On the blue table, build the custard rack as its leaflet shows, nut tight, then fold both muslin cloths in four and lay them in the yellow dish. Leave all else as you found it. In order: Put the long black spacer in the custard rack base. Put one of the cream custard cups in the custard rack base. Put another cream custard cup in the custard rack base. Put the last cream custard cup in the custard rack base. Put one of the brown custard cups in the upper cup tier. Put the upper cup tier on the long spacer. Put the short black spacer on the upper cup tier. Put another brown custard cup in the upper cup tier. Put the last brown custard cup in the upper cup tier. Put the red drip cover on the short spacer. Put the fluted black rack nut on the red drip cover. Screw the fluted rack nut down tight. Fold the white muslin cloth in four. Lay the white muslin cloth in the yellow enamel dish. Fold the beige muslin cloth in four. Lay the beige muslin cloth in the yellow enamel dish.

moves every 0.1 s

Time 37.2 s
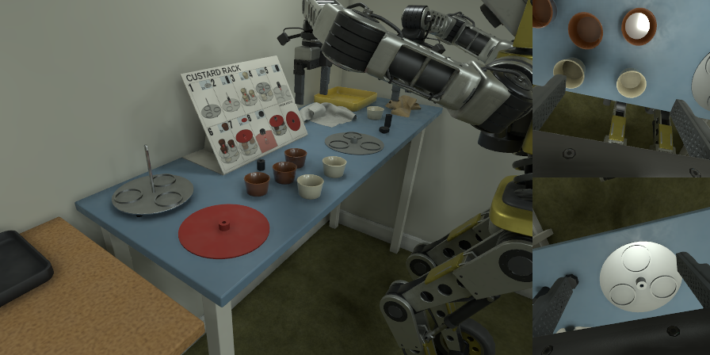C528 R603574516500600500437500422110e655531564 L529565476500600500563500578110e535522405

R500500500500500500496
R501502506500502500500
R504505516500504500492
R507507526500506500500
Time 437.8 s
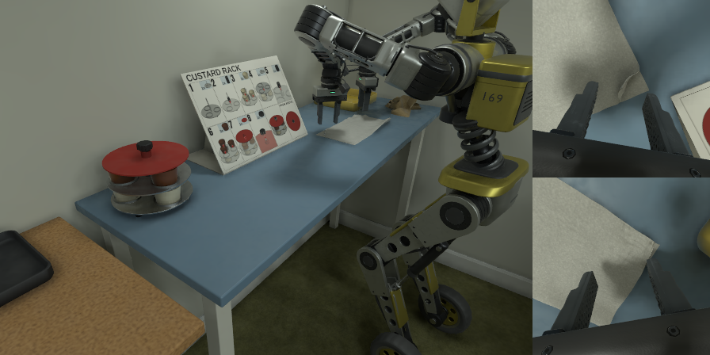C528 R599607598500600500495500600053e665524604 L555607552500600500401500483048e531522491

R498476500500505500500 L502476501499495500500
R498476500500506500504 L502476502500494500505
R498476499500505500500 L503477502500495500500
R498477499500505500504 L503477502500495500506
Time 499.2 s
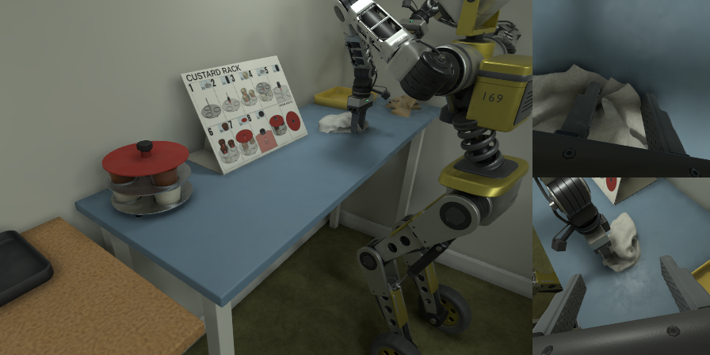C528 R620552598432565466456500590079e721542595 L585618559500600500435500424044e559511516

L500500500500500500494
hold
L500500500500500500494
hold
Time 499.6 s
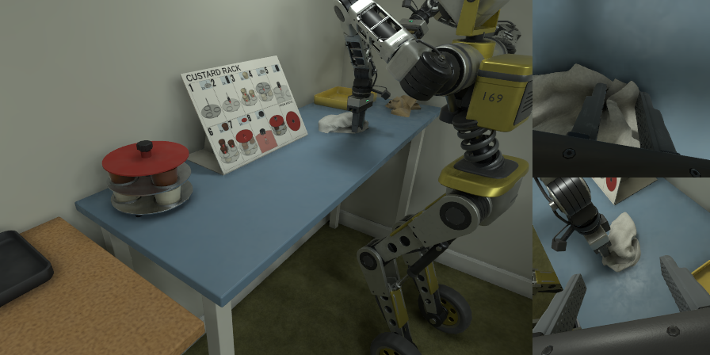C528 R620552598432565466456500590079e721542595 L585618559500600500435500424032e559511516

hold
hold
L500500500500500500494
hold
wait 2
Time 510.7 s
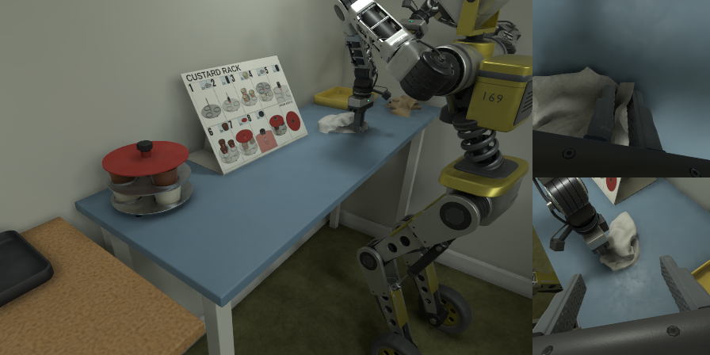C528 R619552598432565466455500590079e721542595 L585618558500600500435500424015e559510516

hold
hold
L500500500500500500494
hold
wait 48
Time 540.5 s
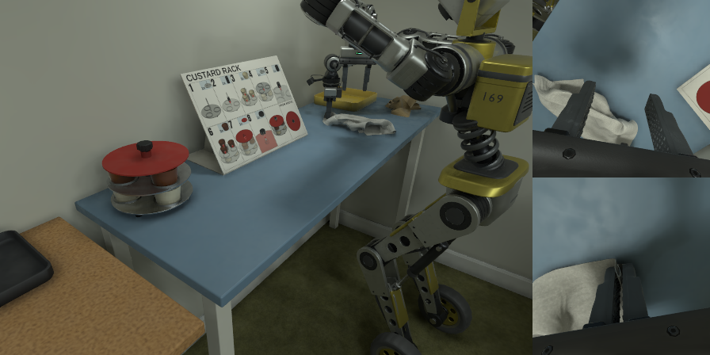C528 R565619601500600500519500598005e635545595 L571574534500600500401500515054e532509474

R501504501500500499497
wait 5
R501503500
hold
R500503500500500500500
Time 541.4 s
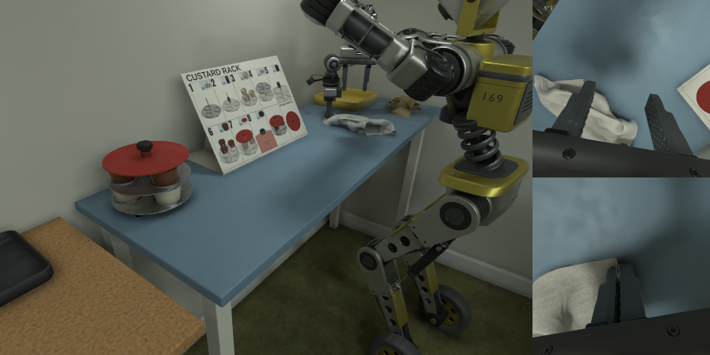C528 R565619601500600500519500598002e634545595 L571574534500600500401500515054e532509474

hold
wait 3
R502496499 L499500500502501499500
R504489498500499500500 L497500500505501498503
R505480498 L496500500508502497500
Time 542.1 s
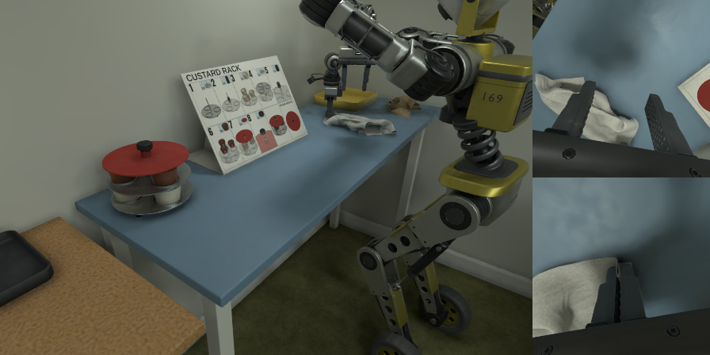C528 R566617600500600500519500598002e635544596 L571574534502600504401501516057e531510472

R505474497500499500500 L496499500509503496500
R506472497500499500500 L495499499509503496500
R506473496500499500500 L495499500510502496500
R506473496500499500500 L496499500510502496500
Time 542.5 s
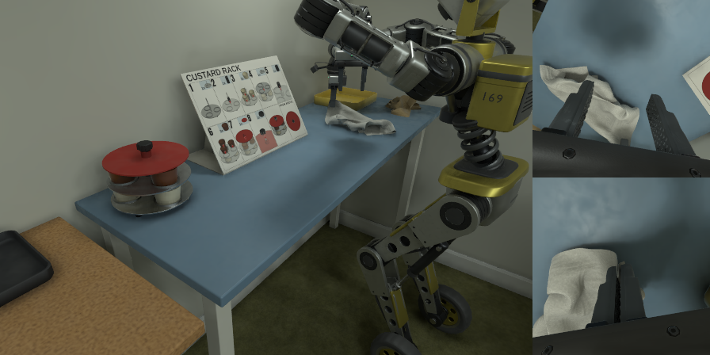C528 R568605599500600501517499598002e639537597 L569574534508598518402505521057e527515462

R505473496499498500500 L495499500510503496503
R506473496 L495498500510503496500
R507474496500499500500 L495498499509503496500
R508474495500498500500 L496498499509503496500
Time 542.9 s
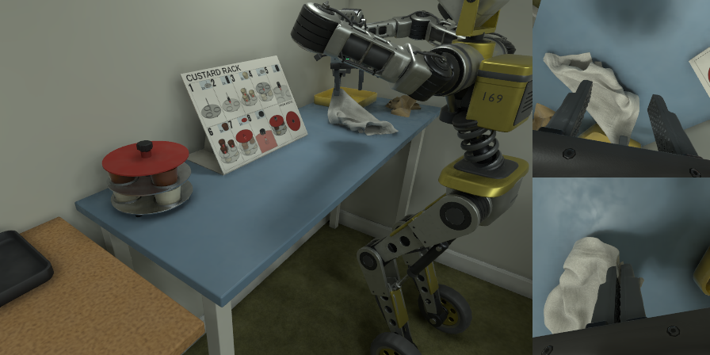C528 R571593597499600500515500599002e643530598 L567573534516594532404507526060e525521452

R508474495500497499500 L496499500510503496500
R508474494500497499500 L495499500510502496500
R509474493500497500500 L495498499509502496503
R509475494500497500500 L496497499509503497500
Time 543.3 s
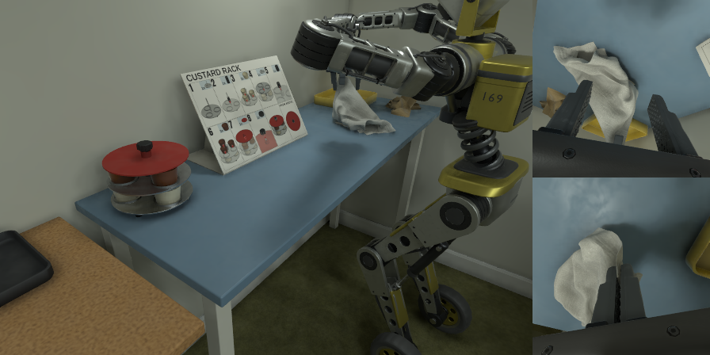C528 R575581594500600500511500599002e647524598 L565572534523587544405509531060e525529443

R509475494500497500500 L496498499510503497500
R509475493500497500500 L495498499510503496500
R509475494500497500500e508485497 L495498499509503496500
R509474494500497499500 L495498500509502496500
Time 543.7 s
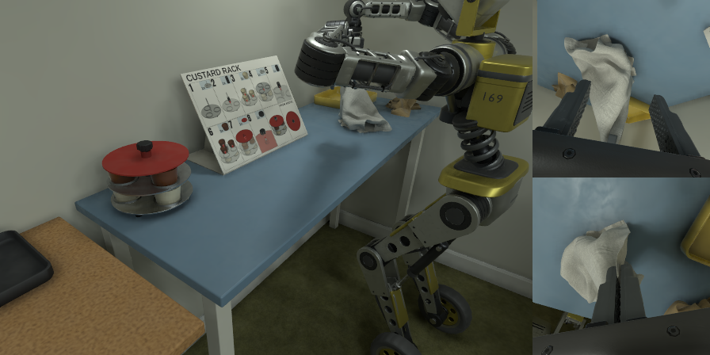C528 R579570592500600501506499600002e651518597 L563571533530578555407509537063e526536434

R509474493499497499500 L495498499510502496500
R509475493499496500500 L496497499510503496503
R509475494500496500500 L496497499510503496500
R509474494500497500500 L495497499509503496500
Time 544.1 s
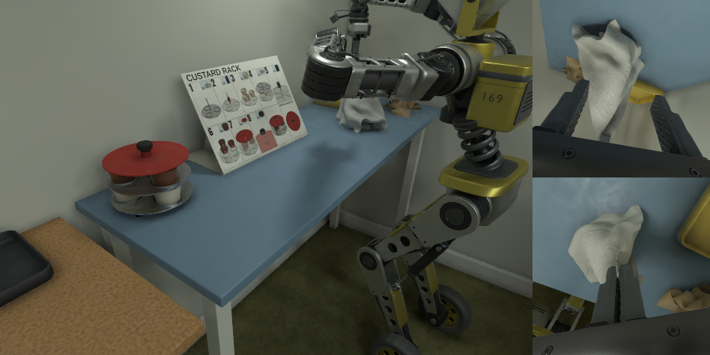C528 R583559589500600500501500600002e654513596 L561570533537567565410509542066e529542427

R509474494500497500500 L495498498509503496500
R509475494500497500500 L495497499510502496500
R509475494500497500500 L495497499510502496500
R509475494500497499500 L495497498509503496500
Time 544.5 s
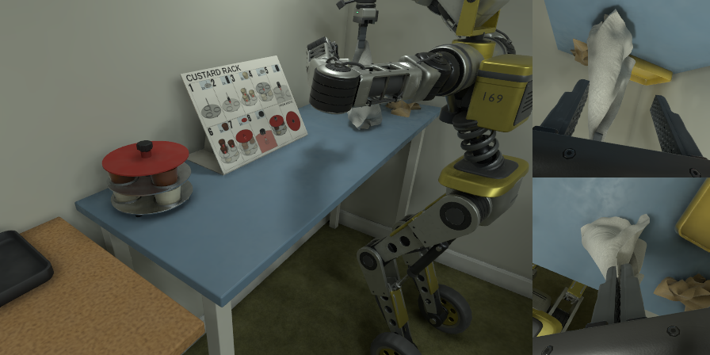C528 R587547586500600500496500600002e657509594 L558569532543554572412508546066e532546421

R509474493500497499500 L495497498509503496503
R508475493500497500500 L495497498510503496500
R508475494500497500500e506484490 L496497498510503496500
R508477494500497500500e508481487 L496498498508502497500
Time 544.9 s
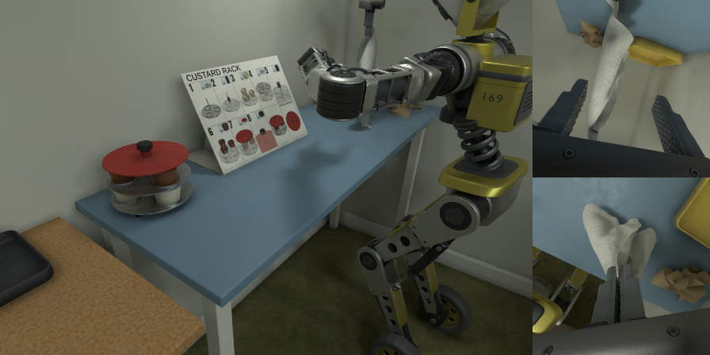C528 R591536583500600500492500600002e659504591 L556567532550540577415507551069e534548417

R507480495500498500500e507483488 L497498498507502497500
R506486497500498500500e504490493 L498498499506502498500
R504491498e502495496 L497499500504501499500
R502495499 L498500500502500499500
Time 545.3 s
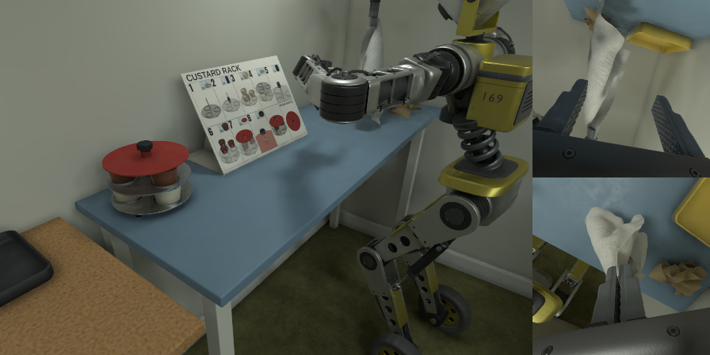C528 R593529581500600500489500599002e661499587 L555567531553532579416505554069e535549416

R500498499
hold
hold
hold
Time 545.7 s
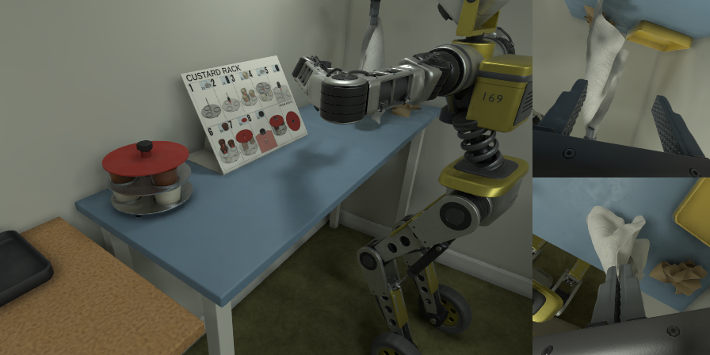C528 R593529581500600500489500599002e661498587 L555567531553531579416505554069e535549416

hold
hold
hold
hold
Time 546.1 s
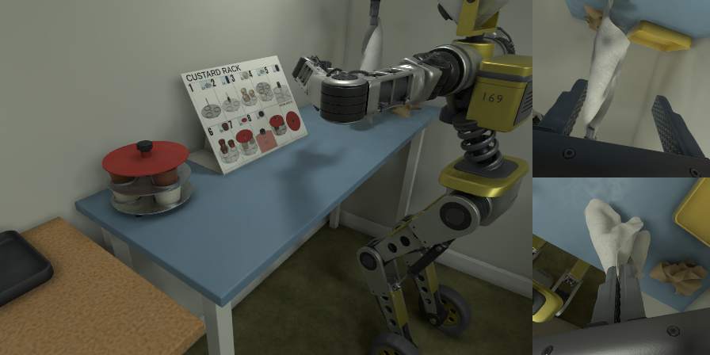C528 R593529581500600500489500599002e661498587 L555567531553531579416505554069e535549416

hold
hold
hold
hold
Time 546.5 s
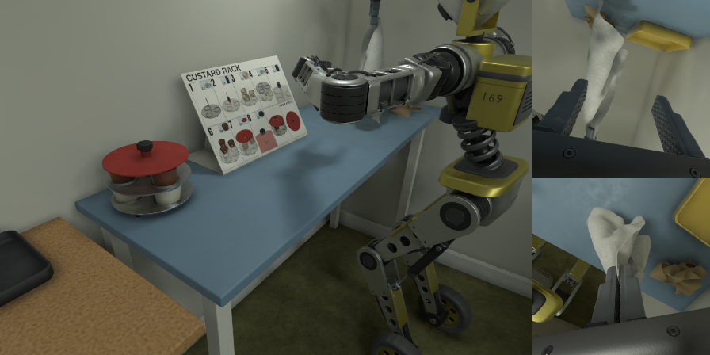C528 R593529581500600500489500599002e661498587 L555567531553531579416505554069e535549416

hold
hold
hold
hold
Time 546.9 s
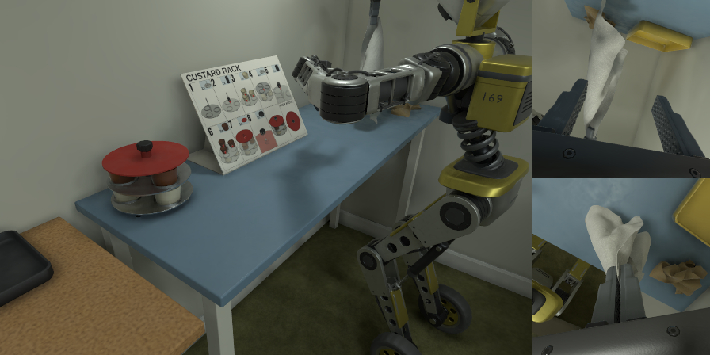C528 R593529581500600500489500599002e661498587 L555567531553531579416505554069e535549416

hold
hold
hold
hold
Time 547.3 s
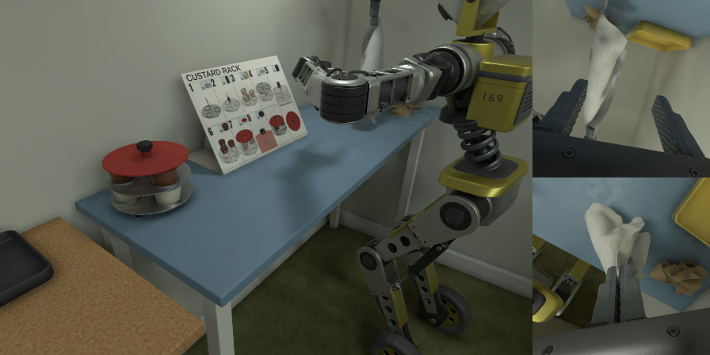C528 R593529581500600500489500599002e661498587 L555567531553531579416505554069e535549416

hold
hold
hold
hold
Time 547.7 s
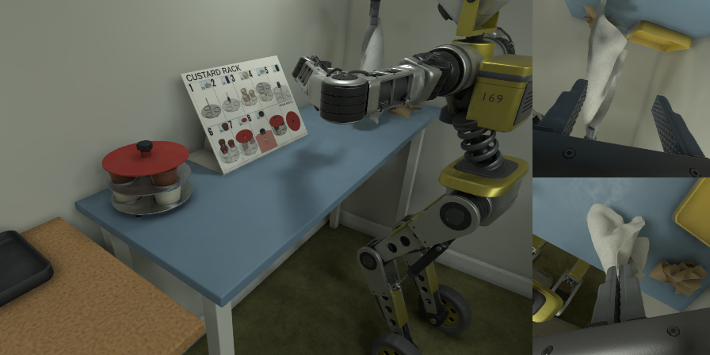C528 R593529581500600500489500599002e661498587 L555567531553531579416505554069e535549416

hold
hold
hold
hold
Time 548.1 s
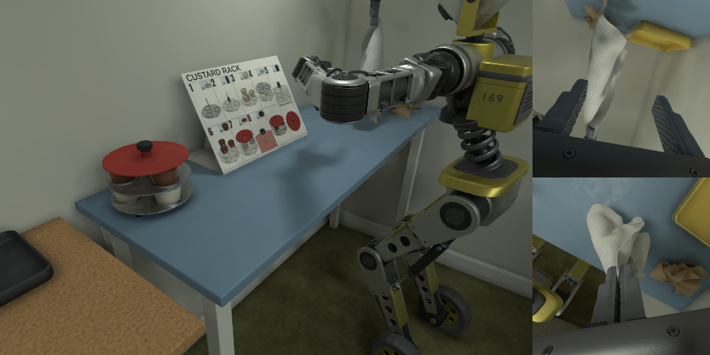C528 R593529581500600500489500599002e661498587 L555567531553531579416505554069e535549416

hold
hold
L501499503504501498500
L502498506508502496500
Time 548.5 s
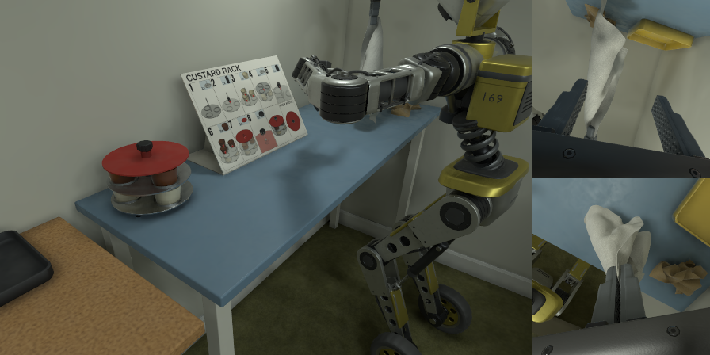C528 R593529581500600500489500599002e661498587 L555566531553528580416505555069e535549416

L502498509511502494500
L502498510514502492500
L501497511515502491500
L501497511515502492500
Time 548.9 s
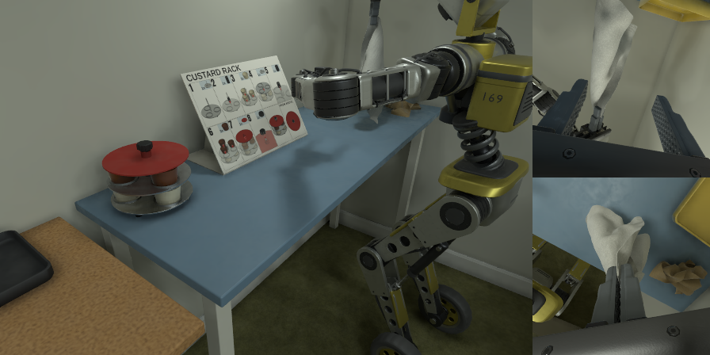C528 R593529581500600500489500599002e661498587 L556565536558506581419504558069e532549421

L501497509514501493500
L501497508512501494500e489500516
L500497506510501495500e492500514
L500499504507501497500e494500509
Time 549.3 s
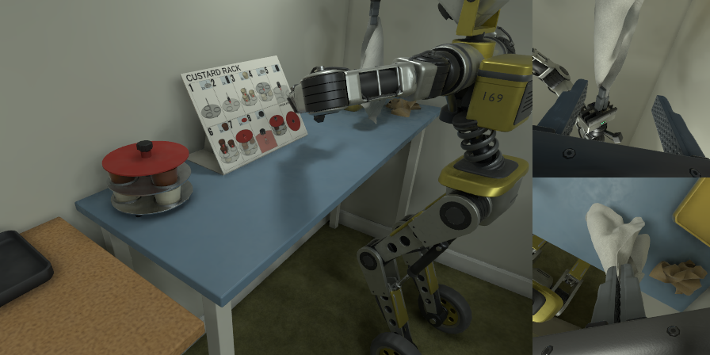C528 R593529581500600500489500599002e661498587 L556564539559486579420501560069e528549428

L500500502503500499500
hold
hold
hold
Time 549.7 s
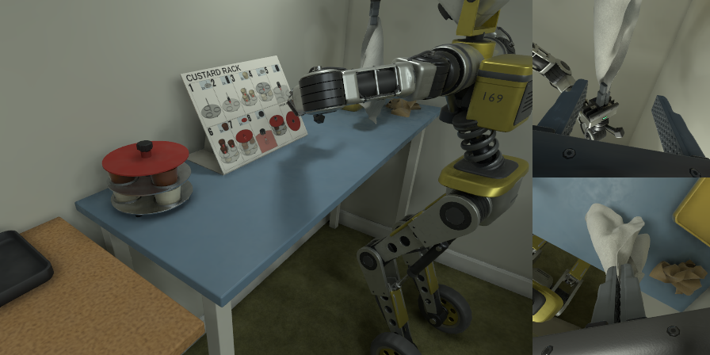C528 R593529581500600500489500599002e661498587 L556564540559483579420500560069e527549429

hold
hold
hold
hold
hold
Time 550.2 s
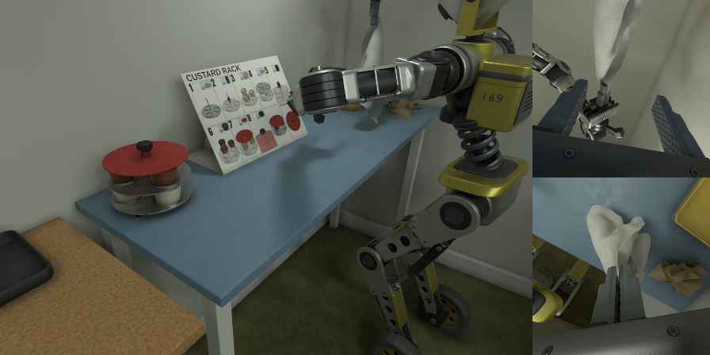C528 R593529581500600500489500599002e661498587 L556564540559483579420500560069e527549429

R500500500500496500500
R499499500500491500500 L500501500
R499499500500488500500e499499498 L500502500
R499499500500486500500e500495495 L501503500499500500500
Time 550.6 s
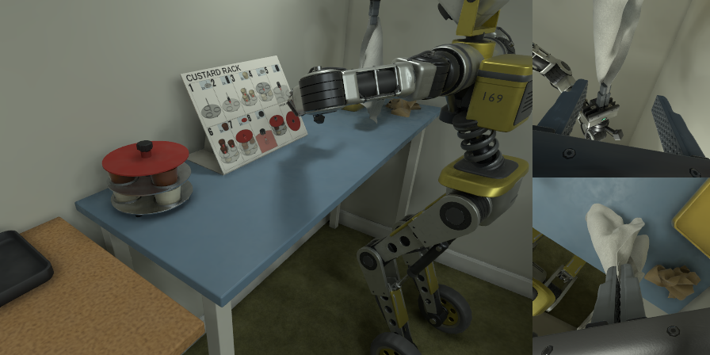C528 R593529581500600500478500598002e660498587 L556565540559483579420500560069e527549429

R499498500500485500500 L501503500
R498498500500484500500 L500502500
R498499500500484500500 L500503500499500501500
R498499500500485499500e498499498 L500503500
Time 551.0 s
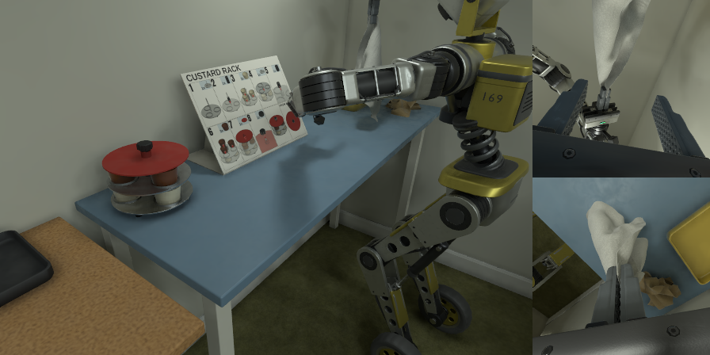C528 R592528581500600500455500589002e660498587 L557566540559485579420500560069e527549429

R499499500500485500500 L501502500
R499499499500485500500 L501502500
R499499500499485500500e499498497 L501502500499500501500
R498498500500484500500e500494494 L500503500
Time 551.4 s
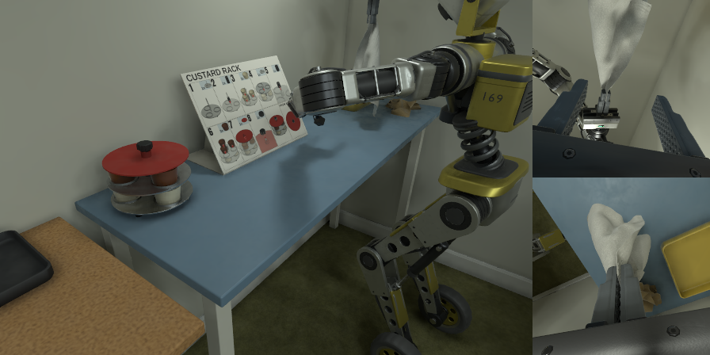C528 R592528581500600500436500577002e659498586 L557567540559486579420500560069e527549429

R498498499500484500500
R498499500500485500500 L500503500499500500500
R499499501500485500500
R499499500500485500500e499498498 L501502500499500501497
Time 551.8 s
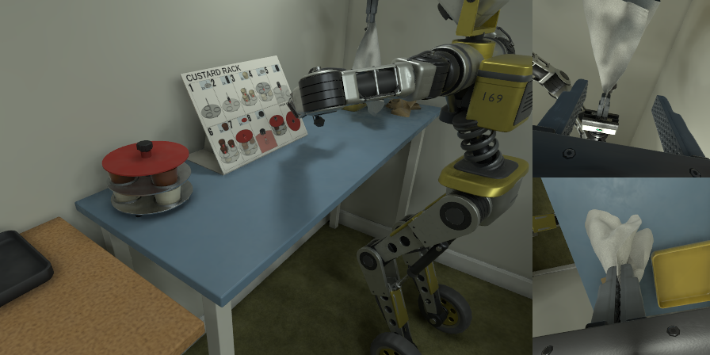C528 R591527581500600500420500559002e658498586 L557568540559487579420500560069e527549429

R498499499500485500500 L501503500
R498499499500484500500 L500503500
R499499500500484500500e499499498 L500503501
R499499500500485500500e500495495 L500502501499500500500
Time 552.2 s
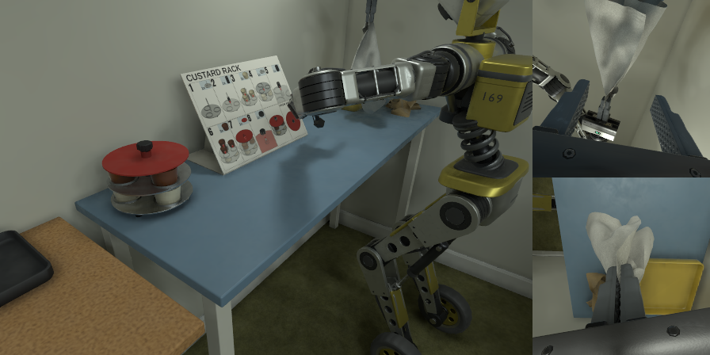C528 R590526581500600500408500538002e657497585 L557569540560488579420500560066e527550429

R499498500500485500500 L500502500
R498499500500485500500 L500502500499500501500
R498500500500485500500 L500503500
R498499500500485500500 L501502500
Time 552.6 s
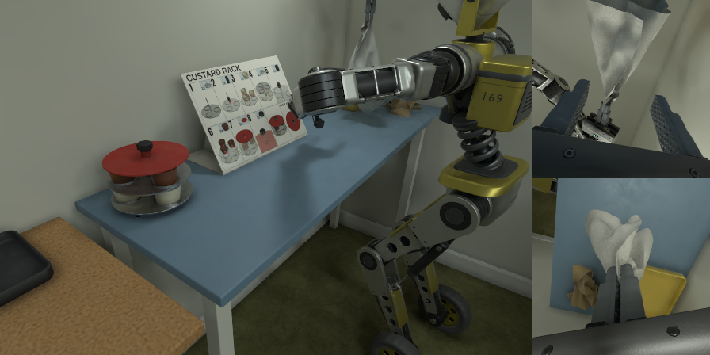C528 R590526581500600500401500516002e657497585 L557570540560489579420500560066e527549429

R498499500500484500500e499497497 L501503500
R498499499500484500500e500494494 L500503500499500501500
R498499499500485500500 L500502499
R498499500500485500500 L500502500499500501497
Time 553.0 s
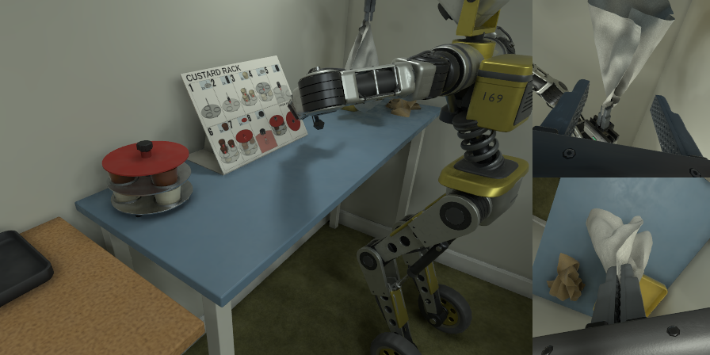C528 R589526580500600500400500492002e656496583 L557571540560491580420500560066e527549429

R498499501500485500500 L500502501499500500497
R498499500500485500500 L501502500
R499499499500484500500e499498497 L501503499
R498499499500484500500e500494494 L500503500500500501500
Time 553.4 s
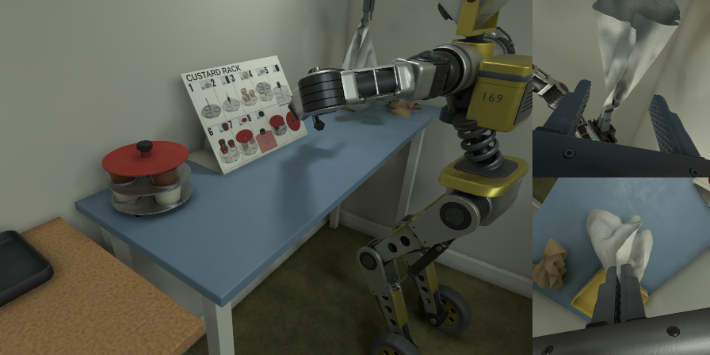C528 R588525581500600500405500469002e655497583 L558572540560491580420500560063e527550429

R498499500500485500500 L500502500499500501500
R498500500500485500500 L500502500
R498500500500485500500 L500502500
R498499500500485500500 L500503500499500501500
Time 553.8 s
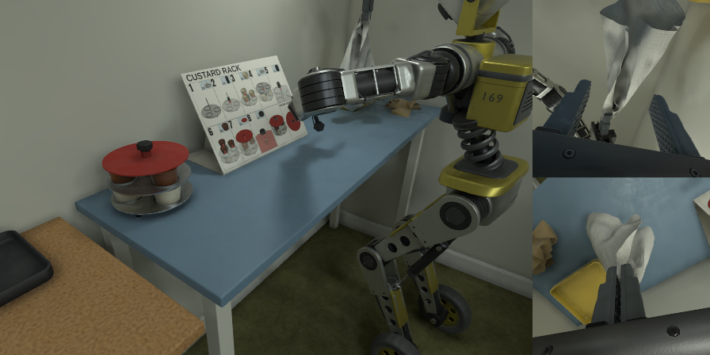C528 R587525581500600500415500447002e654497583 L558573540560493580420500560063e527550429

R498499500500484500500e498498496 L501503500
R498500500500484500500e499495494 L501502500
R498499499500485500500 L500502500
R497499499500485500500 L500502501499500501500
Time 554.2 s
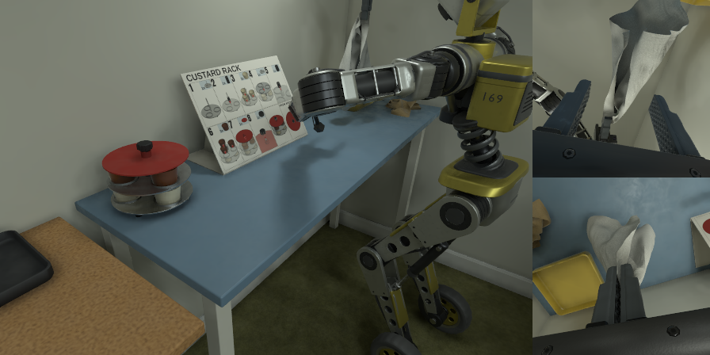C528 R586525580500600500430500429002e653496582 L558574540560494580420500560063e527550430

R497500500500485500500 L500503501
R498500500500485500500 L501502500
R498499500500484500500 L501502500
R498499500500485500500 L500502500499500500497
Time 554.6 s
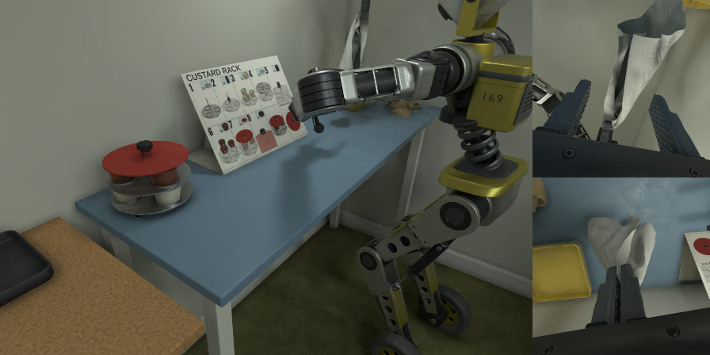C528 R585524580500600500449500414002e651498582 L558575540560495580420500560063e527550430

R498500500500486500500e498500499 L500503500
R499500500500488500500
R499499499500491500500 L500501500500500501500
R499500500500494500500 L500501500
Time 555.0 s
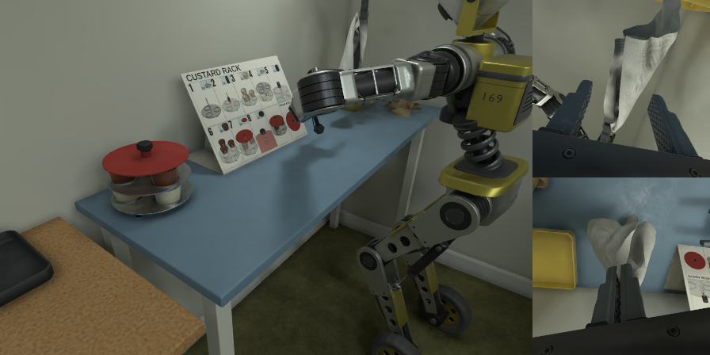C528 R584524580500600500465500406002e650498582 L558576540560496580420500560060e527550430

hold
R500500500
hold
hold
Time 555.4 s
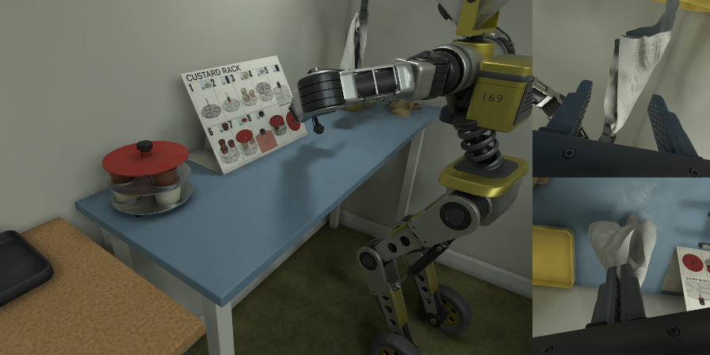C528 R584524580500600500467500406002e650498582 L558576540560496580420500560060e527550430

hold
hold
hold
hold
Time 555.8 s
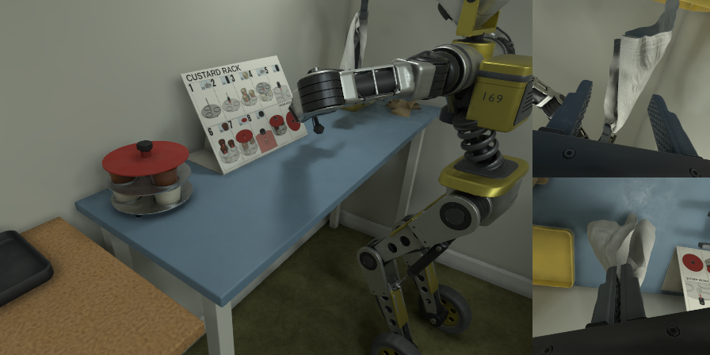C528 R584524580500600500467500406002e650498582 L558576540560496580420500560060e527550430

hold
hold
hold
hold
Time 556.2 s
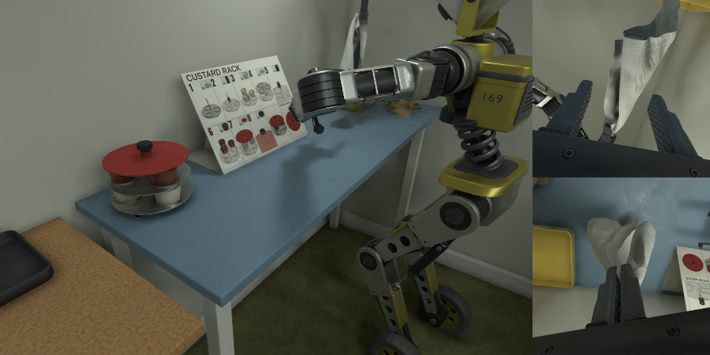C528 R584524580500600500467500406002e650498582 L558576540560496580420500560060e527550430

hold
hold
hold
hold
hold
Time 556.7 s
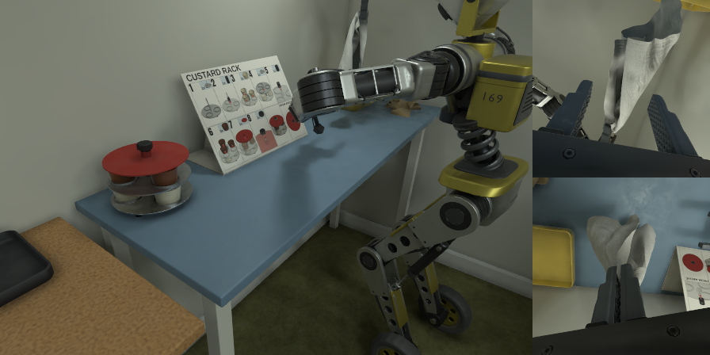C528 R584524580500600500467500406002e650498582 L558576540560496580420500560060e527550430

R500500500500501500500 L503500503499500500497
R500500500500504500500 L505501507499499500493
R500500500500506500500 L507501510
R500500500500507500500 L509500511500499500489
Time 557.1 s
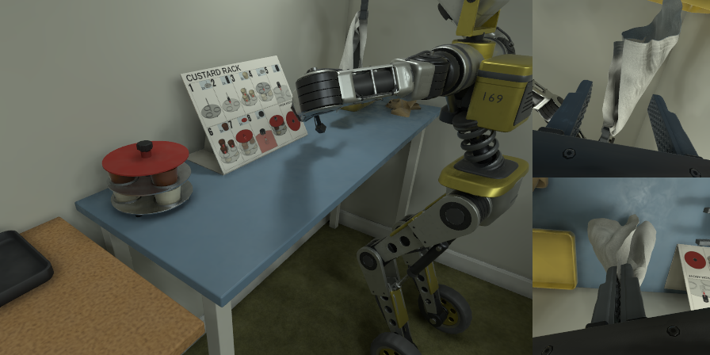C528 R584524580500600500463500407002e650498582 L560577542559497580420500559060e526550432

R500500500500508500500 L510500512
R500500500500508500500 L510501513500499500495e494499514
R500500500500508500500 L510501513
R500500500500508500500 L509500513500499500496
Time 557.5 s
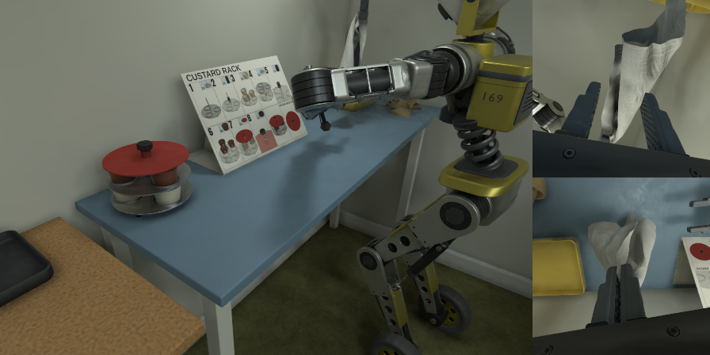C528 R584524580500600500451500413002e650497582 L565577548558497581419500558044e523550438

R500499500500508500500 L509501512500498500500
R500499500500508500500 L510501512500498500496
R500500500500508500500 L510500512
R500500500500508500500 L509500512500499500496
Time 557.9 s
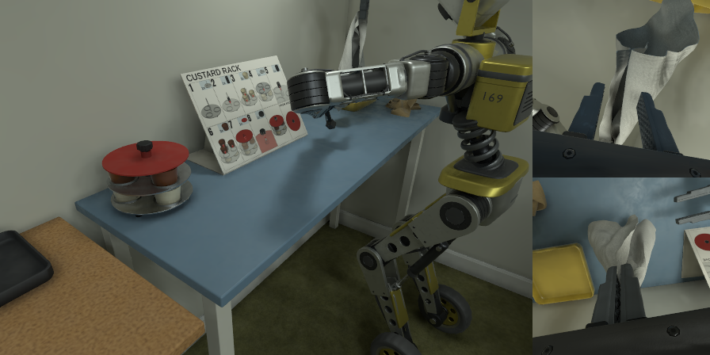C528 R584524580500600500441500419002e650497581 L569577554557497582418500557036e522553443

R500500499500507500500 L508501511
R500500499500506501500 L508501510
R500500500500505500500 L505500507
R501500501500503500500 L503500505500499500500
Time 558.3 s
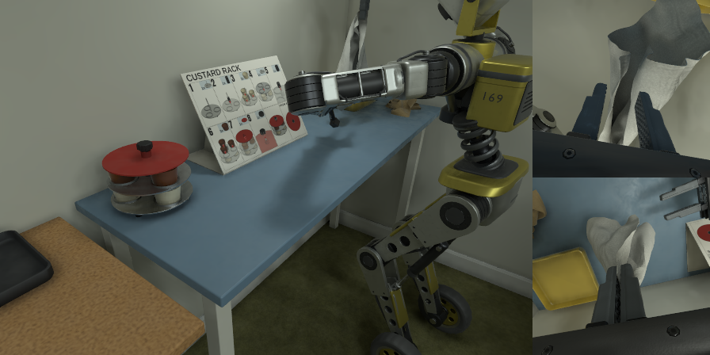C528 R584524580500600500433500425002e651497581 L572577558556497583417500556032e521555448

R500500500500502500500
L501500501
hold
hold
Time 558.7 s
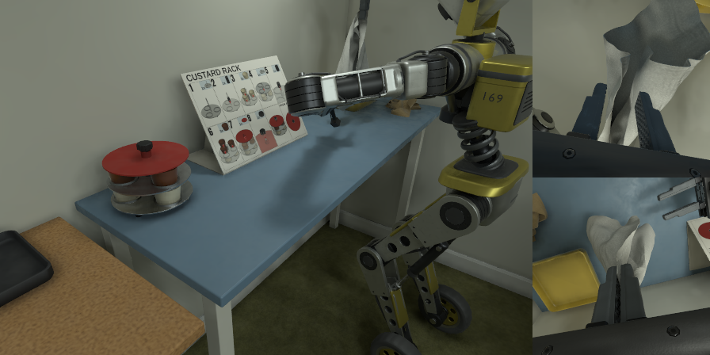C528 R584524580500600500432500427002e651497581 L573577559555497583417500555032e521556448

hold
hold
hold
hold
